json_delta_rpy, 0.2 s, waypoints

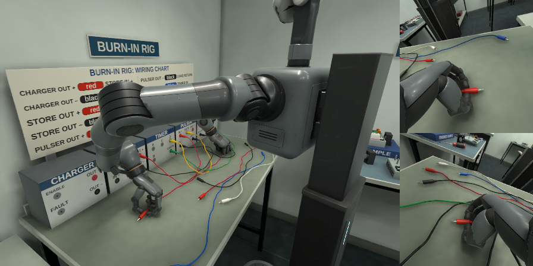R 473 -167 -2, 19 -29 -94, -97 -22 -13, 0, tips 16 35 106, 25 56 108, 6 44 72, -13 40 64. L 307 408 -2, -12 31 -94, 72 69 14, 5, tips 17 -27 107, 24 -53 108, 6 -43 75, -13 -41 66. Base. Camera -243 677 495, 69 -64 -33, -68 -73 0

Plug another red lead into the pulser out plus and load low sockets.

{"right": {"position": {"x": 0.3, "y": 0.2, "z": -0.1}, "rotation": {"roll": 0.0, "pitch": -0.1, "yaw": 0.0}, "thumb": {"thumb_x": 2.0, "thumb_y": 5.0, "thumb_z": -2.0}, "index": {"index_x": -1.0, "index_y": -6.0, "index_z": -3.0}, "middle": {"middle_x": 0.0, "middle_y": 0.0, "middle_z": -3.0}, "ring": {"ring_x": 0.0, "ring_y": 0.0, "ring_z": -3.0}}, "left": {"position": {"x": 0.8, "y": 0.4, "z": -0.3}, "rotation": {"roll": 0.0, "pitch": -0.1, "yaw": 0.0}, "grip": 0.00, "thumb": {"thumb_x": 1.0, "thumb_y": -6.0, "thumb_z": -2.0}, "index": {"index_x": 0.0, "index_y": 3.0, "index_z": -2.0}, "middle": {"middle_x": 0.0, "middle_y": 0.0, "middle_z": -1.0}, "ring": {"ring_x": 0.0, "ring_y": 0.0, "ring_z": -1.0}}, "base": {"forward": -0.1, "left": 0.0, "turn_left": 0.0}}
